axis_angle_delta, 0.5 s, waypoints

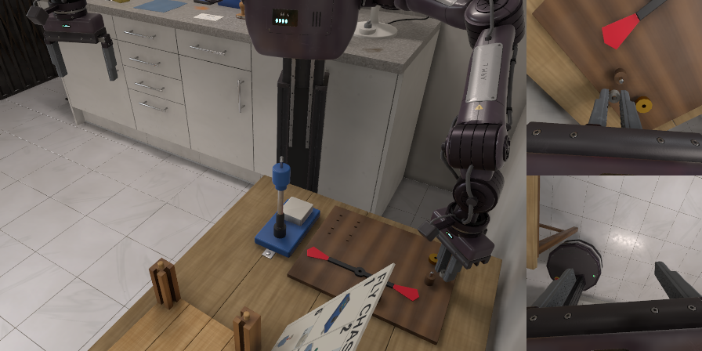R 415 -428 1125, 0 0 -100, 0 -100 0, 110. L 591 358 844, 0 0 -100, -87 -49 0, 15. Base. Camera 1183 109 1480, -79 -15 -60, -18 98 -1

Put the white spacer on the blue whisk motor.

right position: -0.1 0.0 0.0
left position: -1.6 -8.2 8.8; rotation: 0.00 -0.02 1.00 17.1; gripper: 0.0
base: 0.0 0.0 0.0
